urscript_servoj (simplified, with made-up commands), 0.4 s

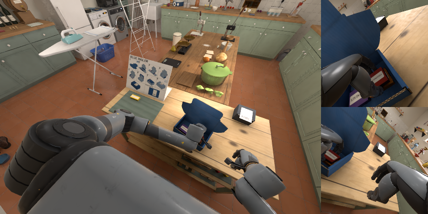R joints -14 60 -37 138 -3 -72 75, 391 -237 918, -1 -1 -100, 97 -23 0, 33, tips 17 22 124, 26 72 124, 6 72 125, -13 40 67. L joints 37 26 -79 94 4 -63 78, 493 -51 822, -1 -1 -100, -97 24 1, 47, tips 17 -14 124, 26 -77 125, 6 -77 125, -14 -43 56. Torso joints 754. Head 28 52. Camera 117 35 1502, 55 29 -78, 46 -89 0
right: servoj([-0.2478, 1.0444, -0.6435, 2.4132, -0.0548, -1.2637, 1.3074])
right: rq_move(166)
right: set_thumb([0.017, 0.022, 0.124])
right: set_index([0.026, 0.072, 0.124])
right: set_middle([0.006, 0.072, 0.125])
right: set_ring([-0.013, 0.040, 0.067])
left: servoj([0.6380, 0.4515, -1.3771, 1.6370, 0.0746, -1.1016, 1.3571])
left: rq_move(131)
left: set_thumb([0.017, -0.014, 0.124])
left: set_index([0.026, -0.077, 0.125])
left: set_middle([0.006, -0.077, 0.125])
left: set_ring([-0.014, -0.043, 0.056])
set_torso([0.754])
set_head([0.4835, 0.9014])

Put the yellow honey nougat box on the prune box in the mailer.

right: rq_move(167)
right: set_ring([-0.013, 0.040, 0.066])
left: servoj([0.6455, 0.4717, -1.3561, 1.7012, 0.0965, -1.1489, 1.3377])
left: rq_move(69)
left: set_thumb([0.017, -0.002, 0.124])
left: set_index([0.028, -0.090, 0.125])
left: set_middle([0.006, -0.091, 0.125])
left: set_ring([-0.014, -0.040, 0.062])
set_head([0.4806, 0.9020])
